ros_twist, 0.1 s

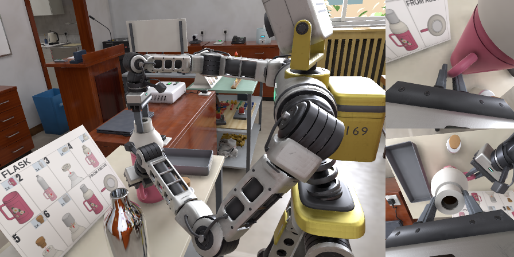R 536 -88 1068, 0 0 -100, -9 100 1, 60. L 531 7 891, 44 -42 -79, -69 -72 0, 14. Base. Camera 126 748 1441, 25 -88 -40, -97 -25 -6

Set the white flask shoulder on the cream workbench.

right_twist: {linear: {x: 0.000, y: -0.002, z: 0.129}, angular: {x: 0.00, y: 0.00, z: 0.00}}
right_gripper: {position: 0.050}
left_twist: {linear: {x: 0.000, y: 0.000, z: 0.000}, angular: {x: 0.00, y: 0.00, z: 0.00}}
left_gripper: {position: 0.000}
cmd_vel: {linear: {x: 0.000, y: 0.000}, angular: {z: 0.00}}
